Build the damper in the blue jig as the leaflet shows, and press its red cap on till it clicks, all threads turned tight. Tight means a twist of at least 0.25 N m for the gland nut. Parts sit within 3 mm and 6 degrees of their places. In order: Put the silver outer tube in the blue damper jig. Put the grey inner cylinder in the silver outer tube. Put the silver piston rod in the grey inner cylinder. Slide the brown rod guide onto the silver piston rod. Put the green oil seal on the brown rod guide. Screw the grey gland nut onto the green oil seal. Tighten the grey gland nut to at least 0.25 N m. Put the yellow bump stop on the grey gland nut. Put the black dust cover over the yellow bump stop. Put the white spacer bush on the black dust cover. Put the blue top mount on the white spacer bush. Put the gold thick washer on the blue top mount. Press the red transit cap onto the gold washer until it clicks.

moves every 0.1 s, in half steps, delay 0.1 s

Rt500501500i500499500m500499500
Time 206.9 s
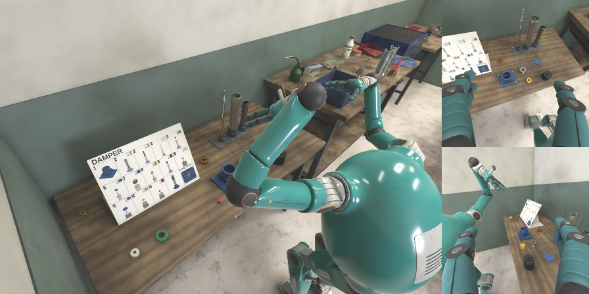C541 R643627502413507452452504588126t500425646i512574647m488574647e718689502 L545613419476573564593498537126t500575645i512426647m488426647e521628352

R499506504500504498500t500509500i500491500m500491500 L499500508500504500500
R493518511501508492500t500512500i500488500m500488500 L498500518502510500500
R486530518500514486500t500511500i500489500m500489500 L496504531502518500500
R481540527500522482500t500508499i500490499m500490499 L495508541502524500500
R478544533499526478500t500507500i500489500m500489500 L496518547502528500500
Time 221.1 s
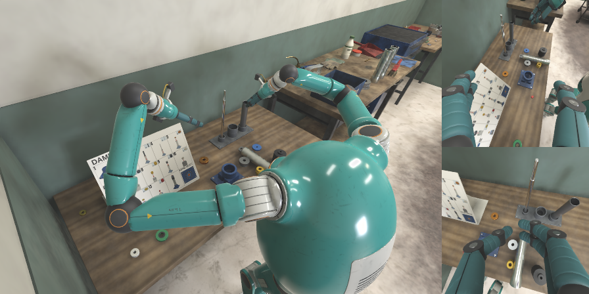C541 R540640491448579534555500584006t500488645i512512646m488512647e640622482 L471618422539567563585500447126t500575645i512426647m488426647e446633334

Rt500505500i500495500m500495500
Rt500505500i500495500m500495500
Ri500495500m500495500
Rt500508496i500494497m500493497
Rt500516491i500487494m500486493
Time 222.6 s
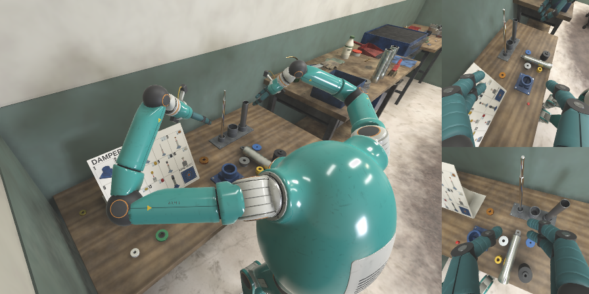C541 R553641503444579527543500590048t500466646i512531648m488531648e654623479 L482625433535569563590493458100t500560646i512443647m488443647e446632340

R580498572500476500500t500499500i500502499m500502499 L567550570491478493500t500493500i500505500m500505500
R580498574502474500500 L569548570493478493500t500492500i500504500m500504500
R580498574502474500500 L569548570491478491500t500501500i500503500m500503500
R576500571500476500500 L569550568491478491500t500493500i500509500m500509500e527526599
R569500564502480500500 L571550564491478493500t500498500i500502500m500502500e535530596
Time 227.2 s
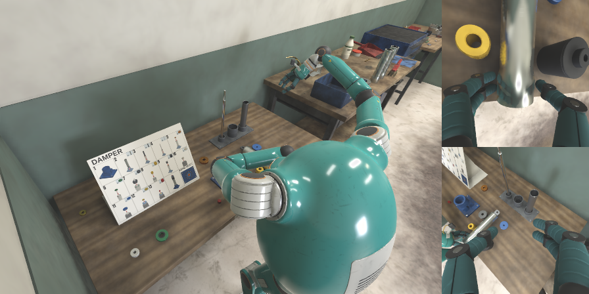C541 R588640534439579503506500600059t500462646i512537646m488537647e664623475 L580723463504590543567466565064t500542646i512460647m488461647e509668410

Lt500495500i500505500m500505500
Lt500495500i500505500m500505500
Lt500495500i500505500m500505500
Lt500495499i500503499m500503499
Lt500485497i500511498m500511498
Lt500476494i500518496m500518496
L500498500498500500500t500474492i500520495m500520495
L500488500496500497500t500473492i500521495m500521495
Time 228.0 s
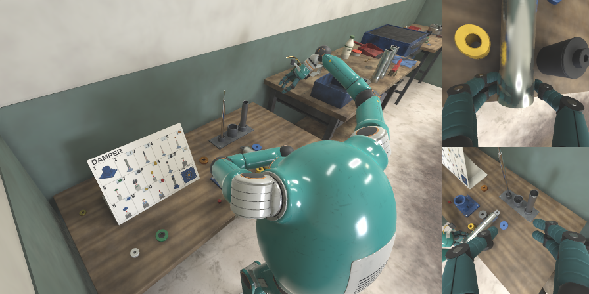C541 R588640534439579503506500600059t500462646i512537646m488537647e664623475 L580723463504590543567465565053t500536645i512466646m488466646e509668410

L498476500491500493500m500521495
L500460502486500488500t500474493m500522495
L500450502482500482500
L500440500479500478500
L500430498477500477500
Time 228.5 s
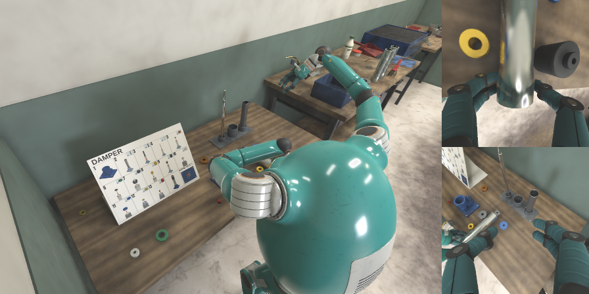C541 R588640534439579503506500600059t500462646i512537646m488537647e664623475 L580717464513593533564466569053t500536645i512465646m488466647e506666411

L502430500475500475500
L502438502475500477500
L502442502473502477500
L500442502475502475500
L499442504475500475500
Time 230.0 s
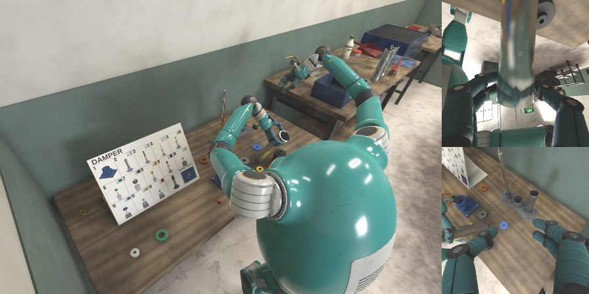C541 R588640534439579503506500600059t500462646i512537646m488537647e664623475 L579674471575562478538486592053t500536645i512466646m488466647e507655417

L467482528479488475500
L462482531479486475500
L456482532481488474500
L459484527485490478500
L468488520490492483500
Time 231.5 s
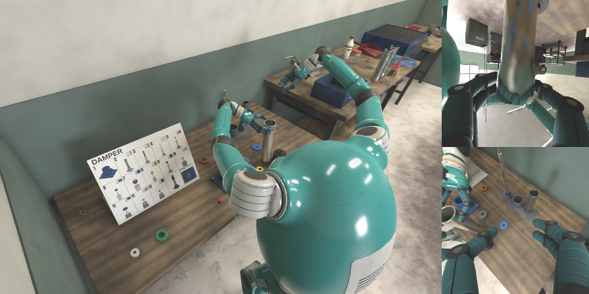C541 R589640535439579503506500600059t500462646i512537646m488537647e664623475 L565667482593530479521500598052t500536645i512466646m488467647e509649420

L500494498
hold
hold
hold
hold
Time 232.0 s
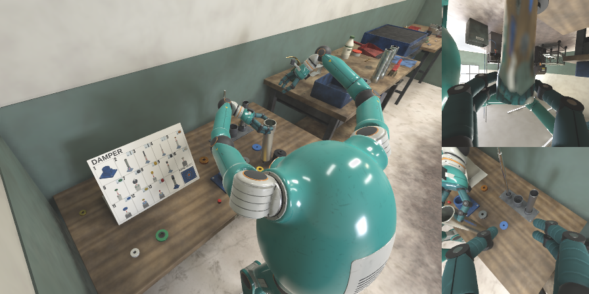C541 R588640535439579503506500600059t500462646i512537646m488537647e664623475 L565667482593530479521500598052t500536645i512466646m488467647e509650420

L498486500
L500474500
L500454498
L498440498
L498426498
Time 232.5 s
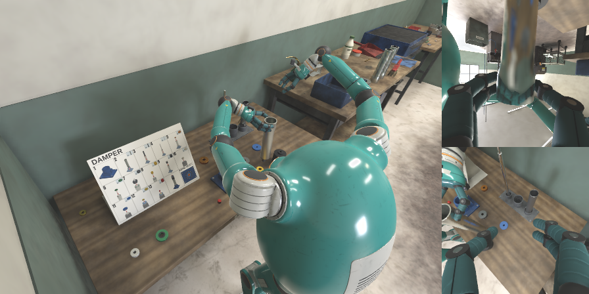C541 R588640535439579503506500600058t500462646i512537646m488537647e664623475 L565662482593530479521500598052t500536645i512466646m488467647e508648420

L498420496500500500500e495478505
L491424493
L485434490500500500500
L474450483500500502500
L465468476
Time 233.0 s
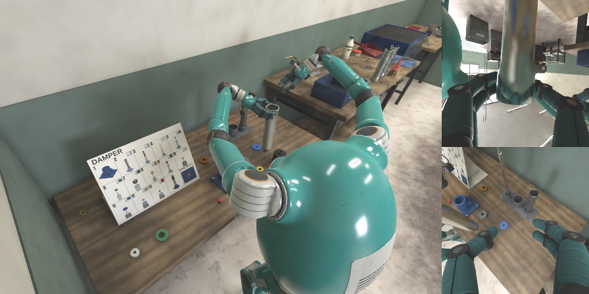C541 R589640535439579503506500600059t500462646i512537646m488537647e664623475 L563644481593531480521500598052t500536645i512466646m488467647e504643421

L454484470498500502500
L445492463
L436496458500502500500
L430498455500502500500
L429498453e436510460
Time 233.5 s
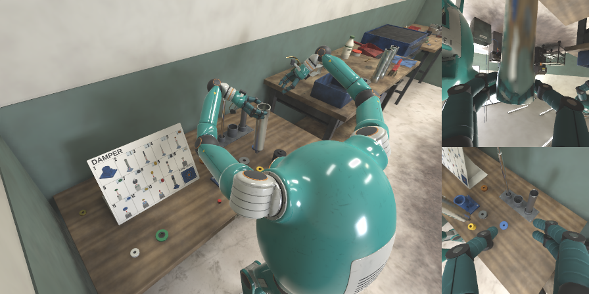C541 R588640535439579503506500600059t500462646i512537646m488537647e664623475 L550640472592533479521501598052t500536645i512466646m488467647e493647415

L429498453500502502500e428498455
L427498453e436498454
L429500453e444498453
L434504456500500500500e448494452
L441510461498502502500e452490456
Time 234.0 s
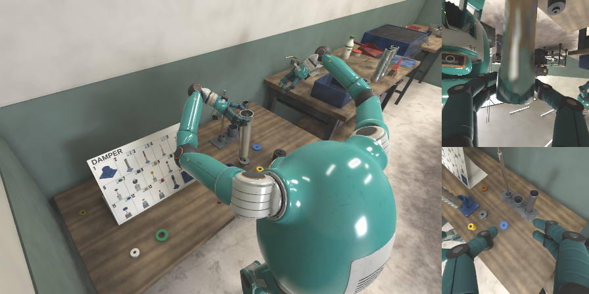C541 R588640535439579503506500600059t500462646i512537646m488537647e664623475 L530641459592534479522501598052t500536645i512466646m488467647e475649403

L452512468e461490463
L462510475e472496469
L473500481e483498480
L482498488e492500487
L491494495e497496494
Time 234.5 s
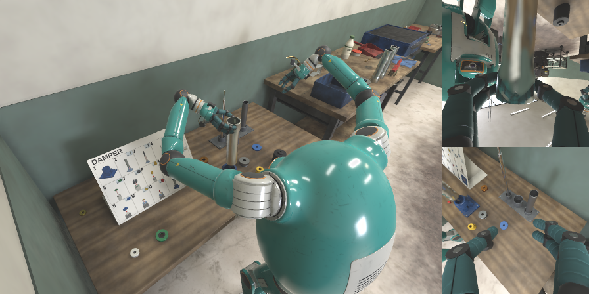C541 R588640534439579503506500600059t500462646i512537646m488537647e664623475 L518645451591535478522502597052t500536645i512466646m488467647e466648393

L496494499
hold
L500494498
hold
hold
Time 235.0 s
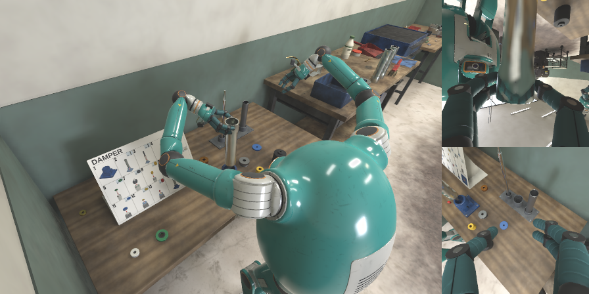C541 R588640535439579503506500600058t500462646i512537646m488537647e664623475 L517645450591535478523502597052t500536645i512466646m488467647e466648393

hold
hold
hold
hold
hold
L500500500
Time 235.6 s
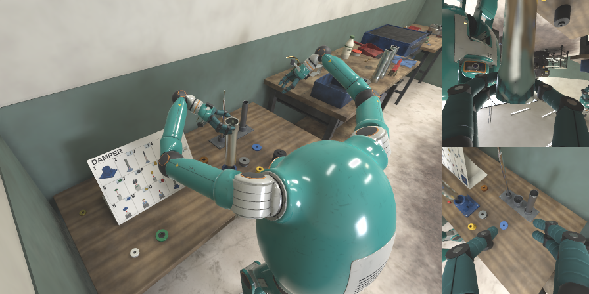C541 R588640535439579503506500600059t500462646i512537646m488537647e664623475 L517645450591535478523502597052t500536645i512466646m488467647e466648393

L500508500
L500514500
L500516500
L498518500
L498518500
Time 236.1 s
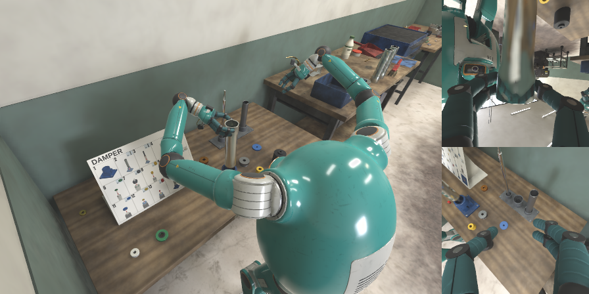C541 R588640535439579503506500600059t500462646i512537646m488537647e664623475 L517648451591535478523502597052t500536645i512466646m488467647e466649392

L498514500
L500510500
L500510498
L500510498
L500510500
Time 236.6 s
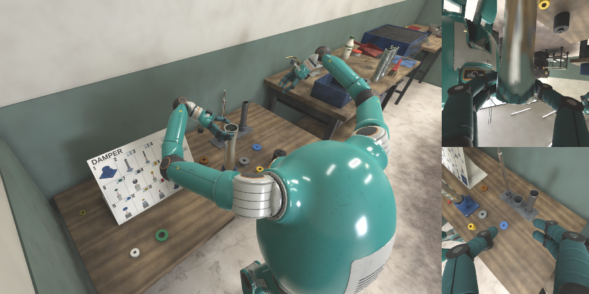C541 R588640535439579503506500600059t500462646i512537646m488537647e664623475 L517654451591535478523502597052t500536645i512466646m488467647e466652391

L502508500
L504510499500500502500
L504510498
L502504498
hold
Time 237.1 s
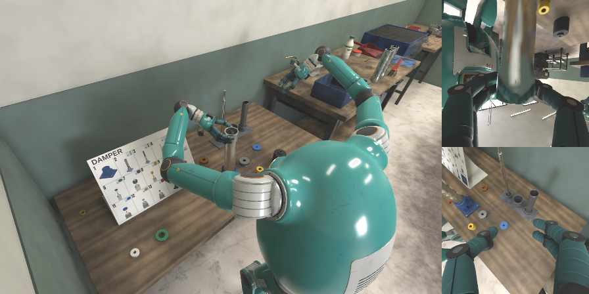C541 R588640535439579503506500600059t500462646i512537646m488537647e664623475 L517658451591536478523502597052t500536645i512466646m488467647e467653391

hold
L500488500
L498484500
L498480500
L498480500
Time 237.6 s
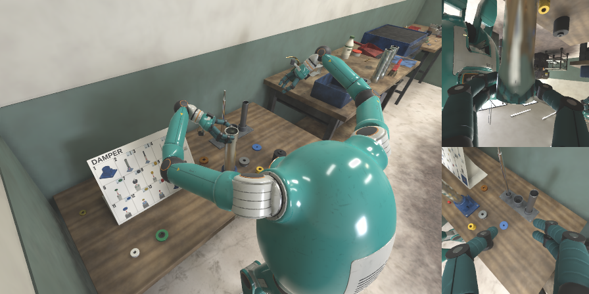C541 R588640535439579503506500600059t500462646i512537646m488537647e664623475 L517657451591536478523502597052t500536645i512466646m488467647e467653391

L498480500
L496480501500498498500
L496480499
L498482498502500498500
hold
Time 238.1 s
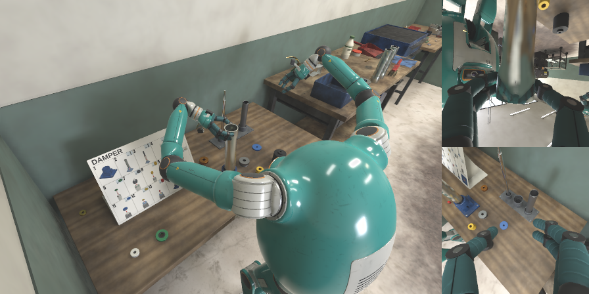C541 R588640535439579503506500600059t500462646i512537646m488537647e664623475 L516653451591535479522502598052t500536645i512466646m488467647e466651391

L500492500
hold
hold
hold
L500496498
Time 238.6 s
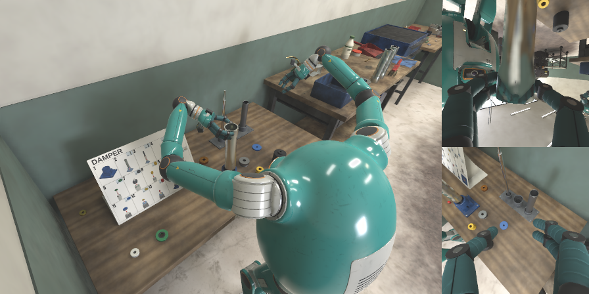C541 R588640535439579503506500600059t500462646i512537646m488537647e664623475 L516652451591535479522502598052t500536645i512466646m488467647e466651391

L498498498
L498498498
hold
L500498498
Li500520496m500521494
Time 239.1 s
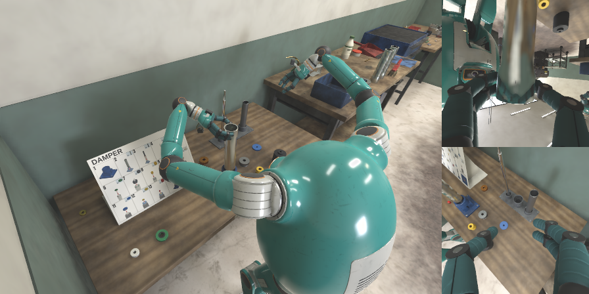C541 R588640535439579503506500600059t500462646i512537646m488537647e664623475 L516653451591535479522502598052t500536645i512466646m488467647e466651391

L500498498
L500500498
L500506500
L500510500
L502510500500500502500
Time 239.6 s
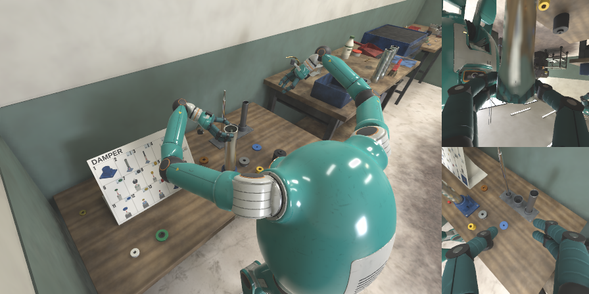C541 R588640534439579503506500600059t500462646i512537646m488537647e664623475 L516655450591535479522502597052t500536645i512466646m488467647e466652391

L504510499
L506510499500500502500
hold
hold
hold
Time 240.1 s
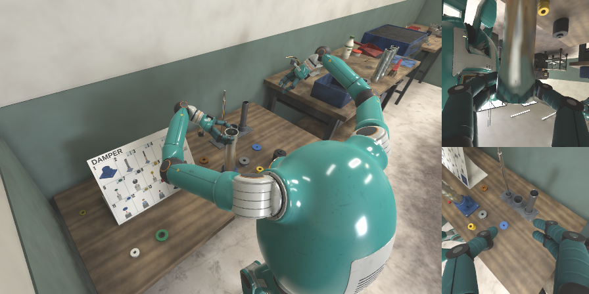C541 R588640535439579503506500600059t500462646i512537646m488537647e664623475 L517658450591537479522502598052t500536645i512466646m488467647e466653390

L498490498
L498484498500500498500
L498480500
L498480500
L496480499500500498500
L496480499
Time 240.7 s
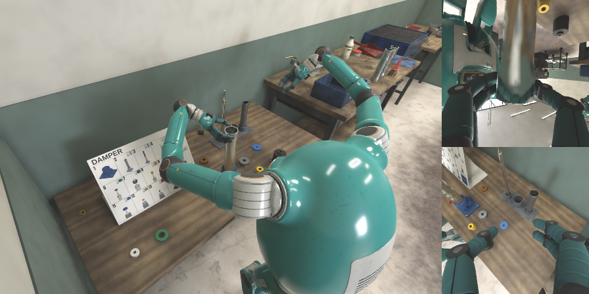C541 R588640535439579503506500600059t500462646i512537646m488537647e664623475 L517656450591536479522502598052t500536645i512466646m488467647e466652391

L498480500500500498500
L498480500
hold
hold
hold
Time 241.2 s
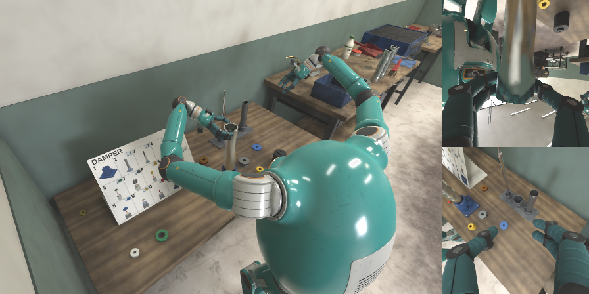C541 R588640535439579503506500600059t500462646i512537646m488537647e664623475 L516652450591535479522502597052t500536645i512466646m488467647e466651391

hold
L500502500
L500508500
L502514500
L502514500
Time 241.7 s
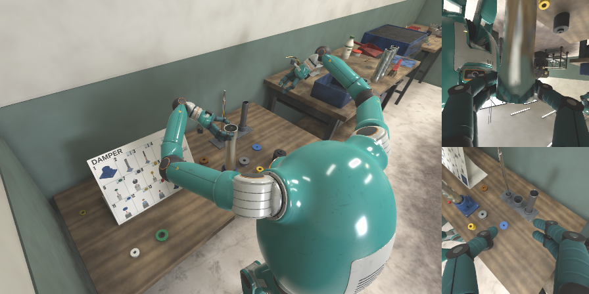C541 R588640534439579503506500600059t500462646i512537646m488537647e664623475 L516654450591535478522502597052t500536645i512466646m488467647e466652391

L502514500500500502500
L504514499
L506518497500500502500
L504522498500500502500
L502522498
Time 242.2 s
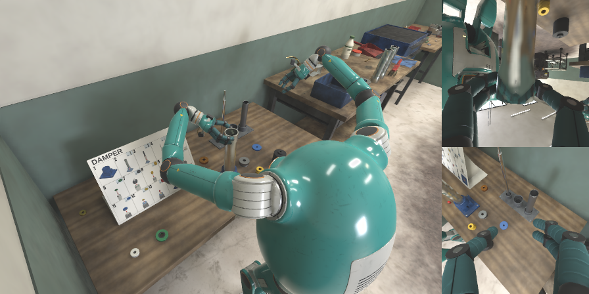C541 R588640535439579503506500600059t500462646i512537646m488537647e664623475 L517659450591536479522502597052t500536645i512466646m488467647e466654390

L500516500
L500506500
hold
hold
R483508508500506500500 L502500498t500487498i500510499m500511498
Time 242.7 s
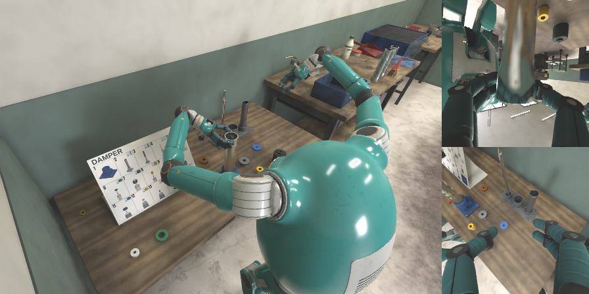C541 R588640534439579503506500600059t500462646i512537646m488537647e664623475 L517664450590537479522502597052t500536645i512466646m488467647e467656390

R464516517500514500500 Lt500499500i500501500m500501500
R445526525500524498500 L498500500t500501500i500499500m500499500
R432530533500530498500 Lt500502500i500497500m500497500
R420536538500534498500 Lt500503500i500496500m500496500
R415538541499538496500 Lt500507500i500492500m500491500
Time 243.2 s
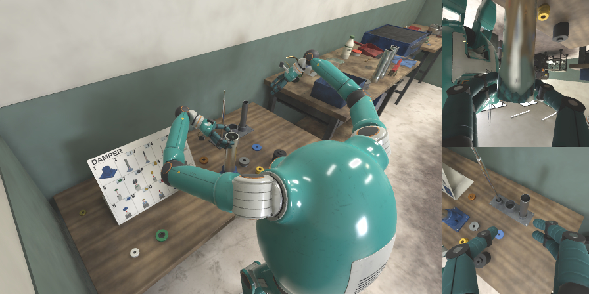C541 R575647541442580514525501597058t500462646i512537646m488537647e656625478 L518664450591537479522502597058t500539646i512464647m488464647e467656390

R413540541499538496500 Lt500510500i500490500m500488500
R413538541500538498500 L500496500t500507500m500491500
R419540541500538498500 L498480500t500503500i500496500m500496500
R426542536499538496500 L494458501
R441548528501534496500 L490436499
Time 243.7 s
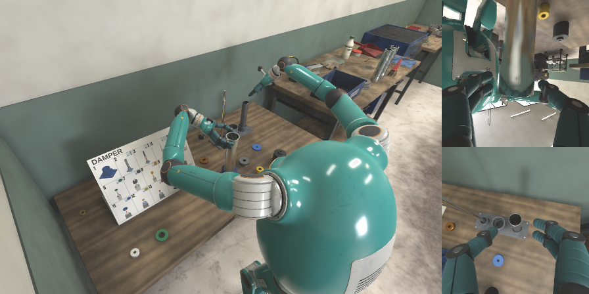C541 R550659554454582533560501580058t500462646i512537646m488537647e629627482 L517660450591537479522502597076t500547646i512454647m488454647e466654390

R458554519502530498500 L484426500502502502500
R479550511500524498500 L482442498513506506500e483448506
R493538505500518498500 L481464496523512509500e480444503
R498520500 L477478495528516511500e484450500
L475486495530518512500e486454498
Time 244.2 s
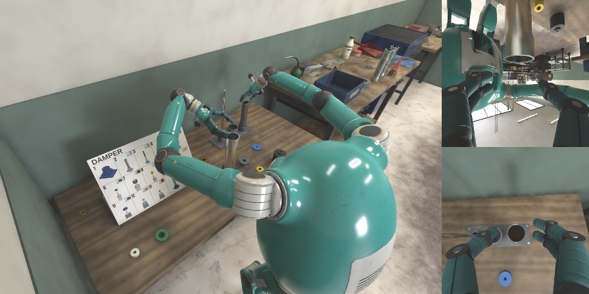C541 R545670557463583541574500567058t500462646i512537646m488537647e620630481 L512647450587544478528492596076t500547646i512454647m488454647e463643391

L475488495530516512500e485456494
L475488493530516512500e485458490
L475488493530516512500e486460488
L473488493530518512500e488466487
L473488493532518512500e486464484
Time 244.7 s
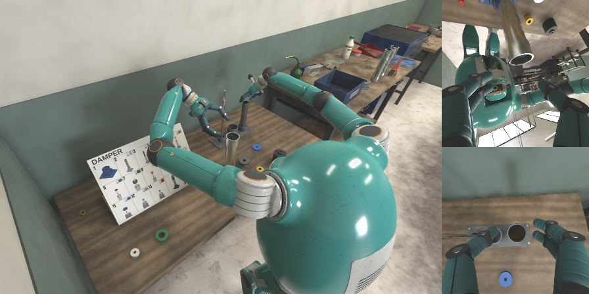C541 R544671557463583541574500567058t500462646i512537646m488537647e620631481 L504643448576562480547468582076t500547646i512454647m488454647e459630389

L475490493530516512500e486468482
L473486493530516512500e488474481
L473488493530516512500e490480481
L475488493530516512500e487474475
L473488491530516512500e486470472
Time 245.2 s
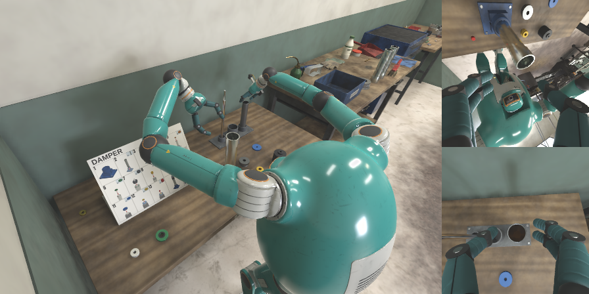C541 R545671557463583541574500567058t500462646i512537646m488537647e620631481 L498641446567574488562455565076t500547646i512454647m488454647e456624385

L473490491530518512500e487480473
L475488493530518512500
L475490493530516510500
L473486493530516510500
L473490491530516512500
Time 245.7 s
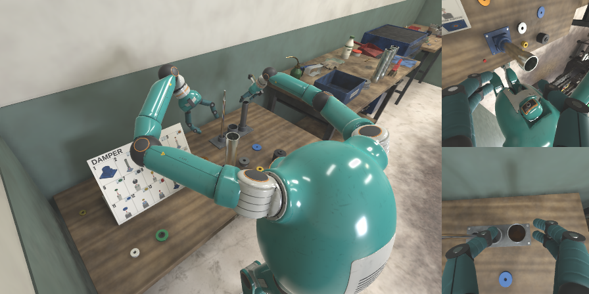C541 R545671557463583541574500567058t500462646i512537646m488537647e620631481 L489638444555583502577448536076t500547646i512454647m488454647e451619376

L475492491530516512500
L475490491530516512500
L473488493530516512500
L473490493530518510500
L475490491530518510500
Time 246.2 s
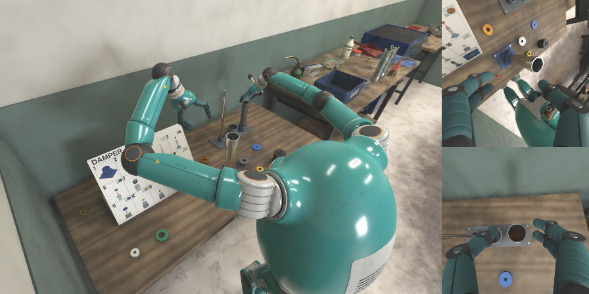C541 R544671557463583541574500567058t500462646i512537646m488537647e620631481 L482635443547587517586451511076t500547646i512454647m488454647e449618368

L475490491530516512500
L473490491530516512500
L473490491530516510500
L473492493530516510500
L473492493530516512500
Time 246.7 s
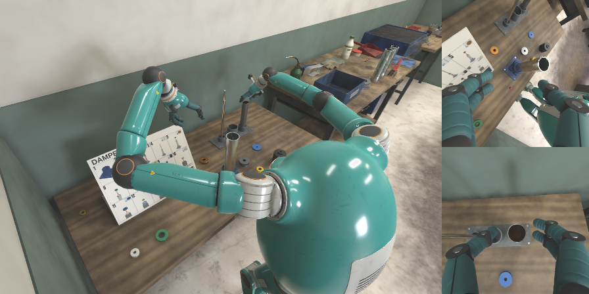C541 R545671557463583541574500567058t500462646i512537646m488537647e620631481 L475633441542584534591462484076t500547646i512454647m488454647e446619357

L473490491530516512500
L475490491532518512500
L473492491532518510500
L473492491530516510500
L473492493530514510500
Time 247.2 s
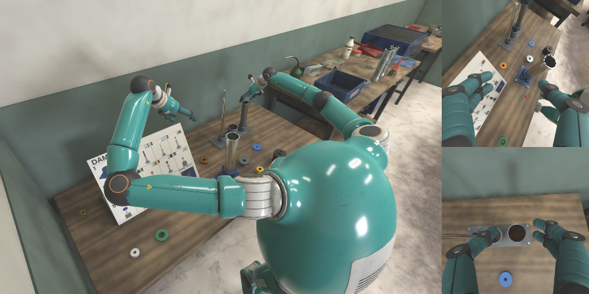C541 R544671557463583541574500567058t500462646i512537646m488537647e620631481 L467630439539576553589483459076t500547646i512454647m488454647e445621342

L475492493528514511500e502516467
L477492493523514509500
L483494496517510508500
L490498497511506505500
L494498499506504503500
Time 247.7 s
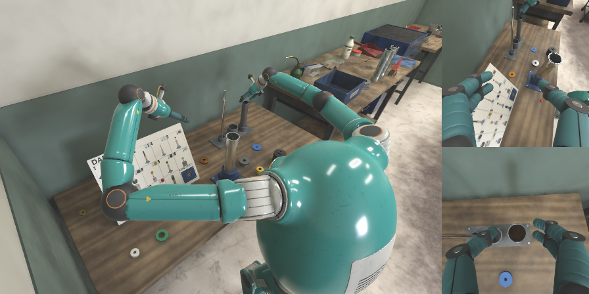C541 R544671557463583541574500567058t500462646i512537646m488537647e620631481 L462628438539568562585499448076t500547646i512454647m488454647e446624336

hold
hold
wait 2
R504518501
R508534501
R506542501
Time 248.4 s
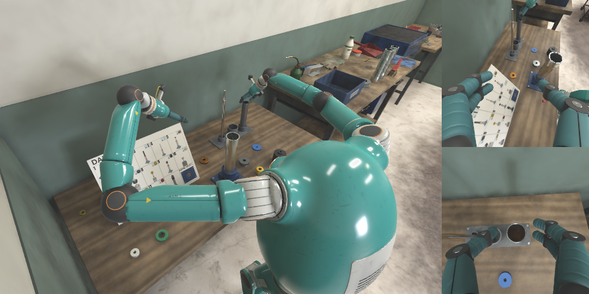C541 R545675557463583541574500567058t500462646i512537646m488537647e621633481 L461628437539567563585500447076t500547646i512454647m488454647e446624336

R502534500
R500522498
hold
hold
hold
Rt500504500i500496500m500496500
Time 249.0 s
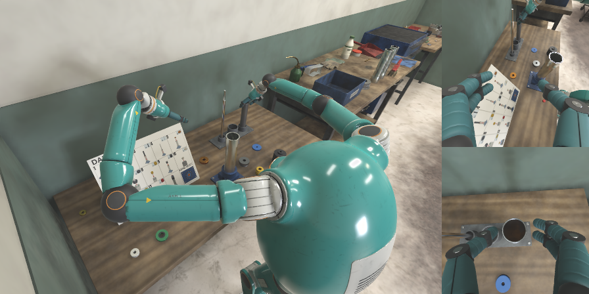C541 R546679557463583541574500567058t500462646i512537646m488537647e621635480 L461628438539567563585500447076t500547646i512454647m488454647e446624336

Rt500505500i500495500m500495500
Rt500505500m500495500
Rt500505500i500495500m500495500
Rt500505500i500495500m500495500
Rt500505500i500495500m500495500
Rt500505500i500495500m500495500
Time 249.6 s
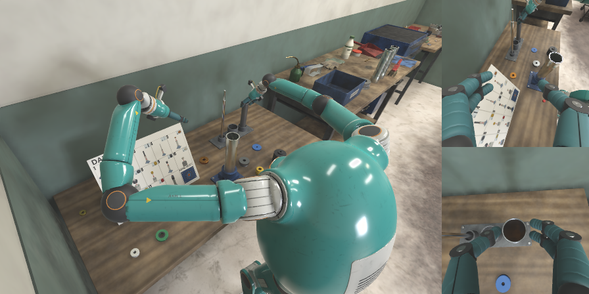C541 R546679557463583541574500567046t500468646i512531646m488531647e621635480 L461628438539567563585500447076t500547646i512454647m488454647e446624336

Rt500506500i500495500m500495500
Rt500506500i500495500m500495500
Rt500500499i500495500m500495500
Rt500499500i500495500m500499500
Rt500506498i500498499m500497499
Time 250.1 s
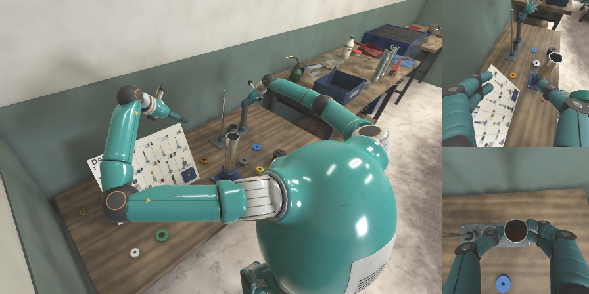C541 R545679557463583541574500567034t500473646i512524647m488524647e621635480 L461628438539567563585500447076t500547646i512454647m488454647e446624336

Rt500517495i500492497m500491497
Rt500526491i500486495m500484495
Rt500526490i500482494m500481494
R500490500m500480493
R500478500i500481494
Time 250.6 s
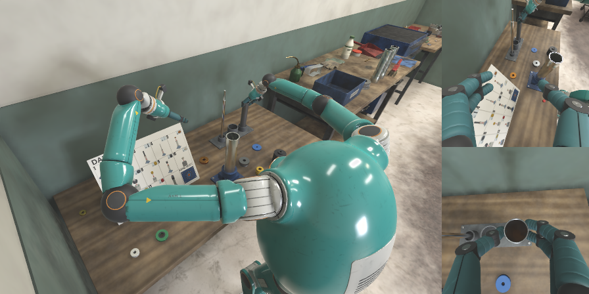C541 R546679557463583541574500567030t500477645i512523646m488524646e621635480 L461628438539567563585500447076t500547646i512454647m488454647e446624336

R498458500
R500440498
R499432492
R496428486
R495432476500496500500
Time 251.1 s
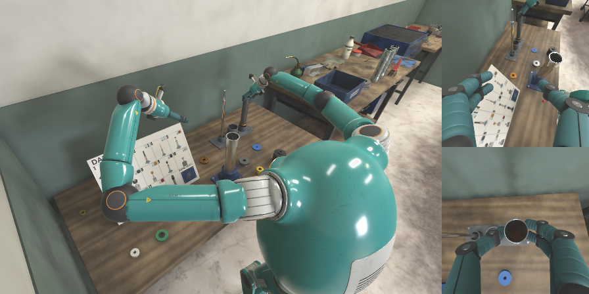C541 R545668556463583542575500567029t500477645i512523646m488524646e622629481 L461628438539567563585500447076t500547646i512454647m488454647e446624336

R493436465500492500500
R491436449500488500500
R488436437500488500500
R485436427500488500500
R484438419498488500500
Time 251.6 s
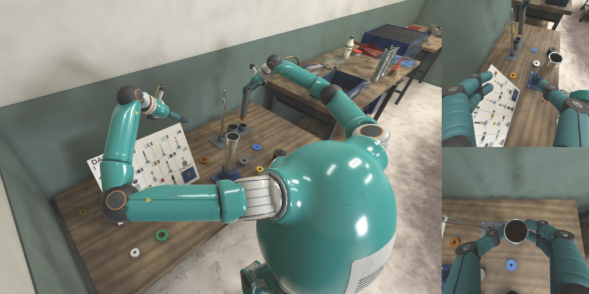C541 R543649543460583539569499573029t500477645i512523646m488524646e628621482 L461628438539567563585500447076t500547646i512454647m488454647e446624336

R483436417498486500500e512482500
R483438417498486500500
R481438416498488500500
R481436416500488500500
R483442415500488500500
